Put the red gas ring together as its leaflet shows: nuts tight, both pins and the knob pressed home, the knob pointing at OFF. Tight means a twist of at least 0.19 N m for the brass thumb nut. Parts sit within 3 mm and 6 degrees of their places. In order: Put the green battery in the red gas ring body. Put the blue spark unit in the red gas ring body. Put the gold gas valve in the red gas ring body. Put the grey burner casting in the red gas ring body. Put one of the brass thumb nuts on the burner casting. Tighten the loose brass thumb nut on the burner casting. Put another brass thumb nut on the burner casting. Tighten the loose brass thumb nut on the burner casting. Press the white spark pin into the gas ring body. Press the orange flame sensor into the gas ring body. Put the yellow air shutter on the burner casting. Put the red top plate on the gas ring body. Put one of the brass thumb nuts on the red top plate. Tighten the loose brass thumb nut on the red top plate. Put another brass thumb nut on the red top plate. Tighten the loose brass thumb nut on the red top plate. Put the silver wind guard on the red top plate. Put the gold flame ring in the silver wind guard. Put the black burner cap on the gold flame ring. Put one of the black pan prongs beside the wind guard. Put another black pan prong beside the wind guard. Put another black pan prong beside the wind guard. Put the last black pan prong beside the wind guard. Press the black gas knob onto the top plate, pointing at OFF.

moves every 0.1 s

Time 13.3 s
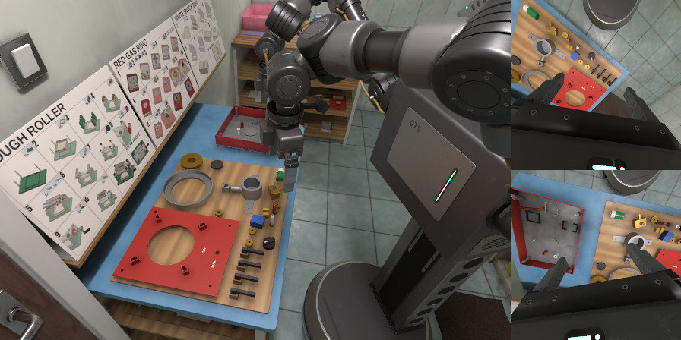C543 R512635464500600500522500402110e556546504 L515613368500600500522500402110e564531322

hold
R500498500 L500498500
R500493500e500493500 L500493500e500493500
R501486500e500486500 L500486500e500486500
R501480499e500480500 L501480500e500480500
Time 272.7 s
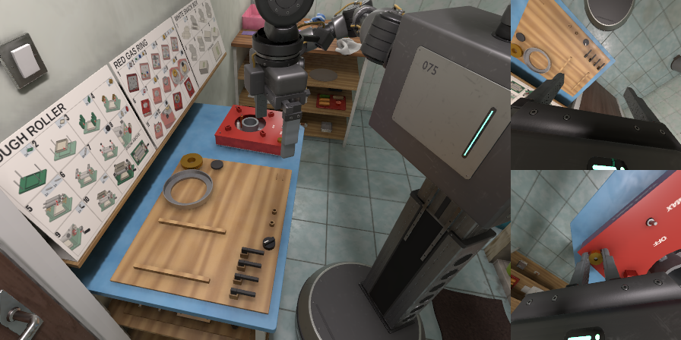C543 R538679527500600500426500433023e592582528 L509577353500600500534500406110e563494313

R500499499500533500500
hold
R501499500500502500500
hold
R501499500500500500515
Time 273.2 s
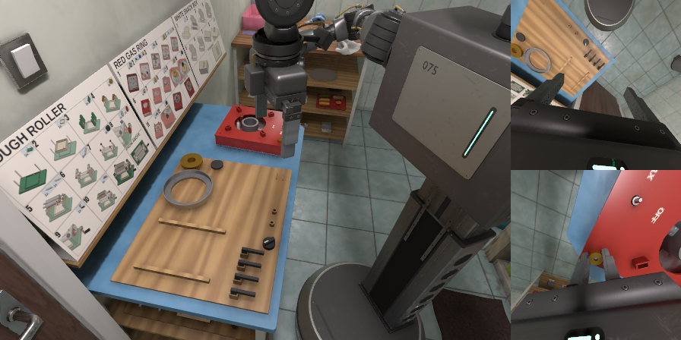C543 R538679527500600500410500457023e593584528 L509577352500600500534500406110e563494313

R500499500500500500510
R500499499500496500500
R500499499500478500500e499496501
R500499500500459500500
R500499500500450500500e496491502
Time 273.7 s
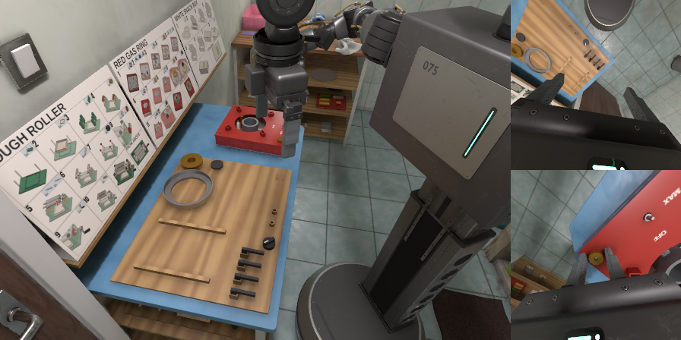C543 R538679527500600500434500425033e592582528 L510577352500600500534500406110e563494313

R500500500500447500500
R500500500500446500500
R500500499500446500500e496489502
R500499499500447501500
R500499500500447501500
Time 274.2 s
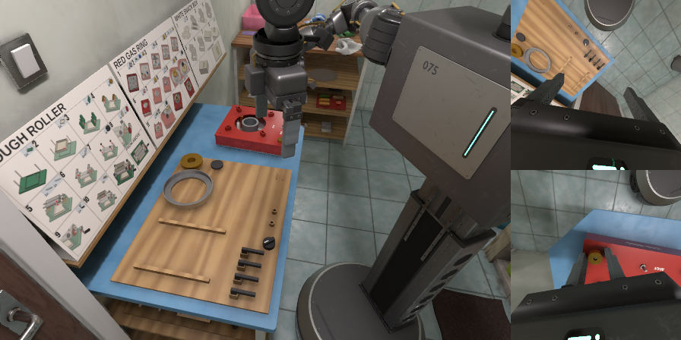C543 R538679527500600500525500403033e589576529 L510577352500600500534500406110e563494313

R501500500500446500500e492487502
R500500500500447500500
R500500500500447500500e493490501
R500499500500447500500
R500500500500446500500e496493500
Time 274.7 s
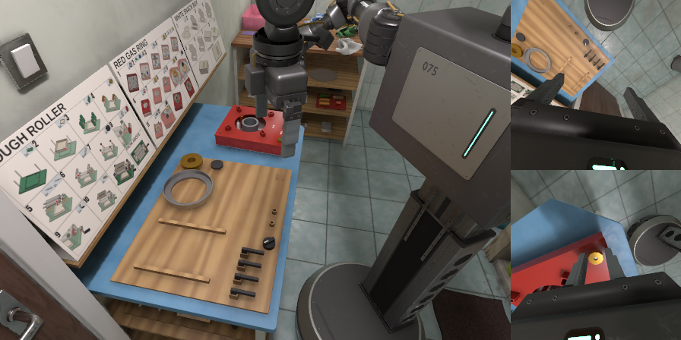C543 R538679527500600500595499468033e585570530 L510577353500600500534500406110e564495313

R500500500500447500500
R500500500500447501500
R501500500500446500500e494490500
R501499499500447500500
R500499499500447500500
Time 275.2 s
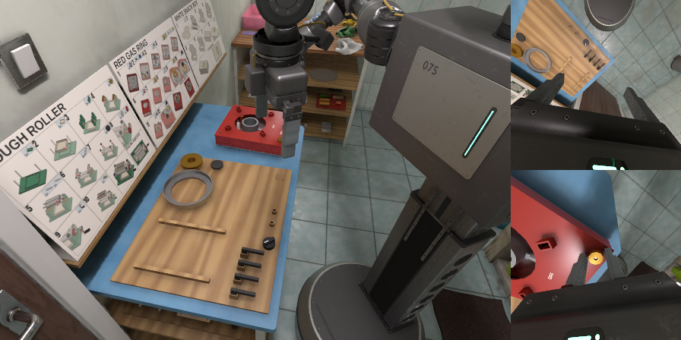C543 R538679527500600500579500561033e582565530 L510577353500600500534500406110e563494313

R500500500500447501500e495493500
R500500500500447501500
R501499500500446500500
R500499500500447500500e495493500
R499500500500448500500
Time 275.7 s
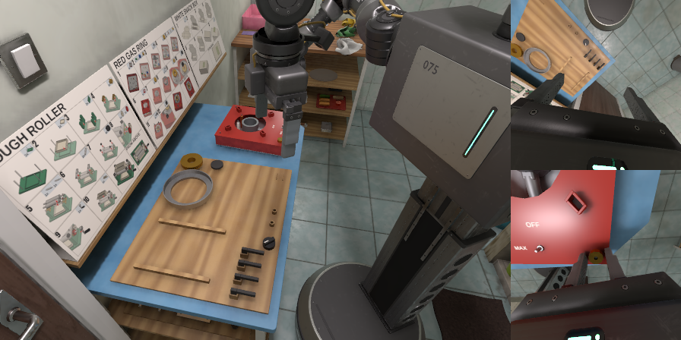C543 R538678527500600500493500600033e578561530 L510577352500600500534500406110e563494313

R500500500500448500500
R501500499500447500500e494495499
R501500499500447500500
R500499500500447500500
R500499500500450500467e497496500
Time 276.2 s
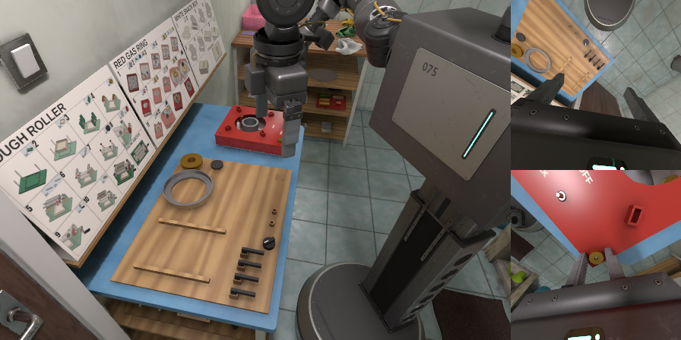C543 R539678527500600500414500551033e574558529 L510577352500600500534500406110e564495313

R500500500500469500500
hold
hold
hold
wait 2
R501501499500522500500
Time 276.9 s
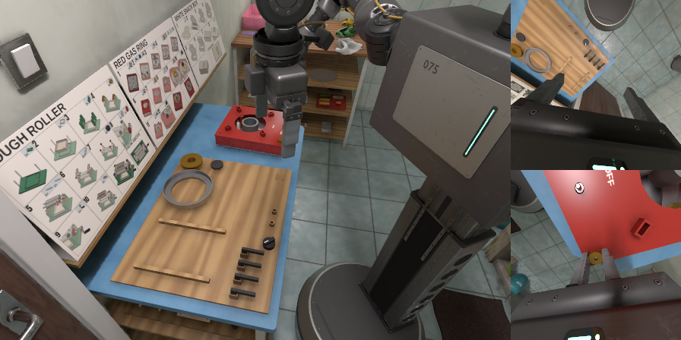C543 R538678527500600500406500534023e574558529 L510577352500600500534500406110e563494313

R501501499500544500500
R501501499500553500500e507505501
R501501499500553500500
R501500499500554500500
R501500499500554500500e509506501
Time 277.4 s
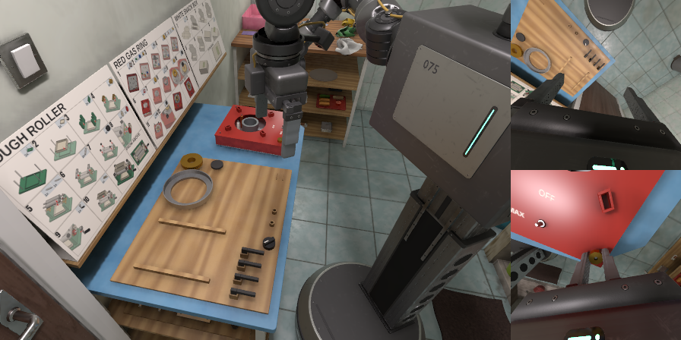C543 R538678527500600500467500595023e576560530 L510577353500600500534500406110e563494313

R501500499500555500500
R501500499500555500500
R501500499500554500500e506509500
R501500499500553500500
R501500499500553500500
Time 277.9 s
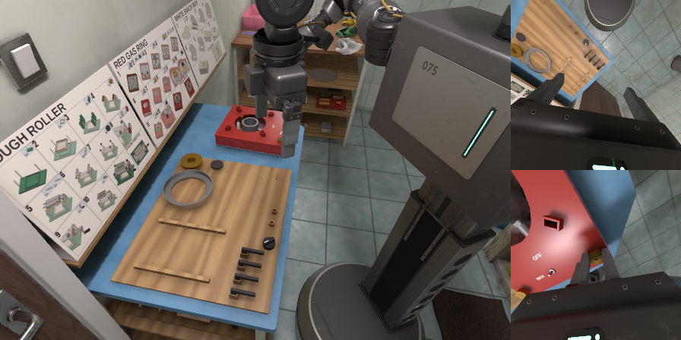C543 R538678527500600500561500579023e580564530 L510577353500600500534500406110e563494313

R501500499500554500500e507510500
R501500499500554500500
R501500499500554500500
R501500499500554500500e507509500
R501500499500554500500
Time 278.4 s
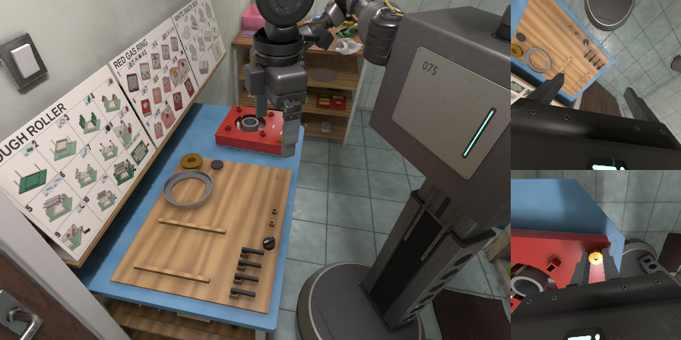C543 R538678527500600500600500493023e584568530 L510577353500600500534500406110e564495313

R501500499500554500500e509513499
R500500499500554500500
R500500499500553500500
R500500499500553500500e508511499
R500500499500554500500
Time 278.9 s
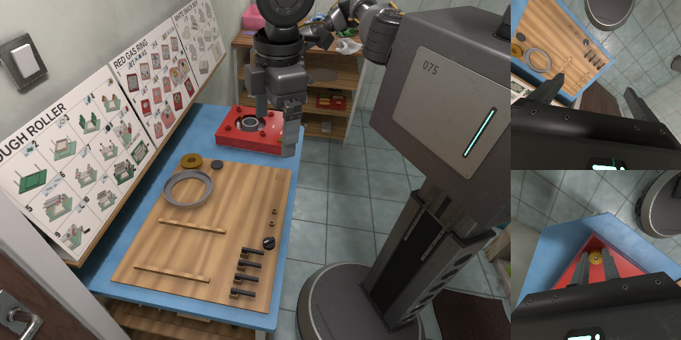C543 R538679527500600500549500413023e588573529 L510577353500600500534500406110e563495313

R500500499500553500500e508513498
R500500499500553501500
R500500500500553501500
R501500500500553500500e506512498
R501500500500553500500
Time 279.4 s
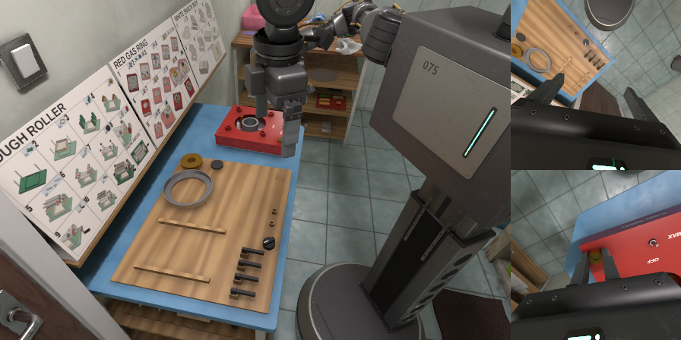C543 R538679527500600500455500411023e591579528 L510577352500600500534500406110e563494313

R500500499500553500500e506514497
R500500499500550500500
R500500499500532500500
hold
hold
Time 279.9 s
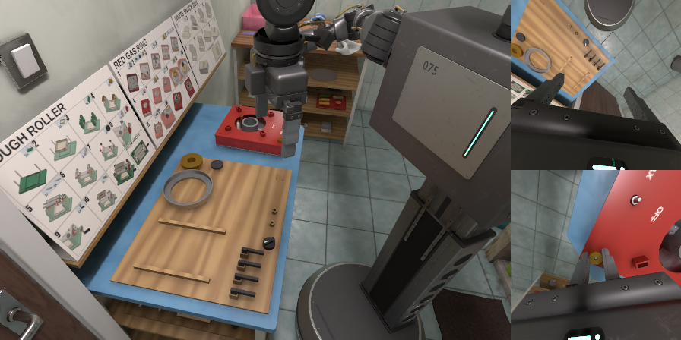C543 R538679527500600500409500459023e593584528 L510577353500600500534500406110e563494313

hold
R501500500500499500515
R501500500500495500510
R500500500500478500500e498496501
R499499499500459500500
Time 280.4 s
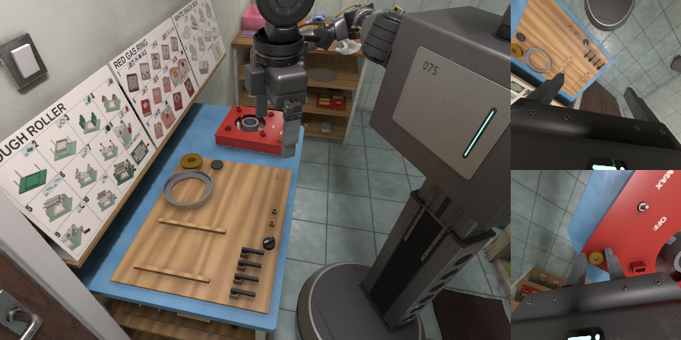C543 R538679527500600500420500440033e593583528 L510577352500600500534500406110e563494313

R500499499500450500500e496490502
R500500500500447500500
R500500500500446500500e496490502
R500499500500447500500
R500499500500447500500
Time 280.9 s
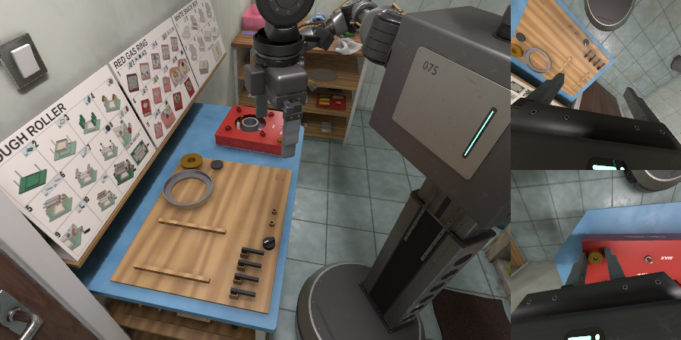C543 R538678527500600500505500400033e590577529 L510577352500600500534500406110e563494313

R501500500500447500500e493488502
R500500500500447500500
R500500500500447500500e495490501
R500499500500447500500
R500500499500447500500e493490501
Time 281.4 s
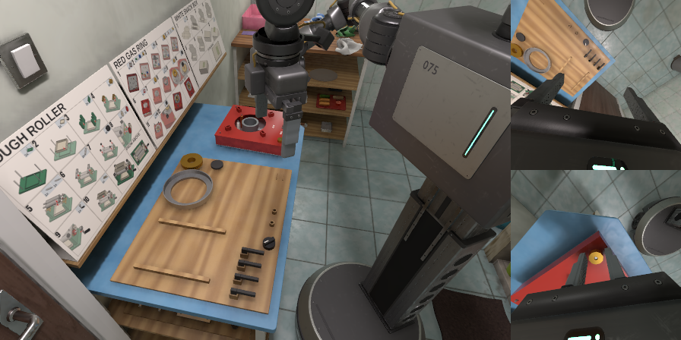C543 R538678527500600500586500449033e586571530 L510577353500600500534500406110e563494313

R501500499500446500500
R500499500500447500500e495493500
R500499500500447500500
R500500500500446500500
R501500500500446500500e494491501
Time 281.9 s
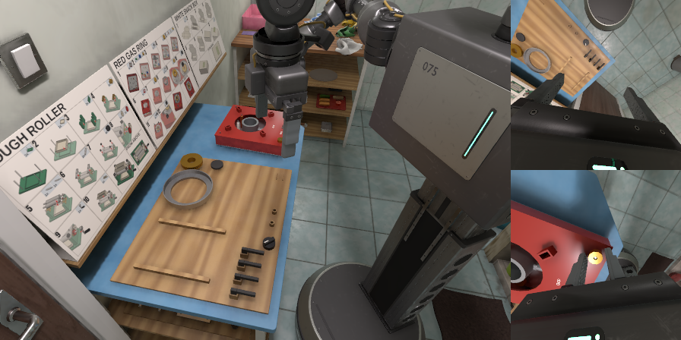C543 R539679527500600500590500543033e582566530 L510577353500600500534500406110e564495313

R500500500500447500500
R500500500500447501500e495492500
R500500500500447500500
R500499500500447500500e496493500
R500500499500447500500
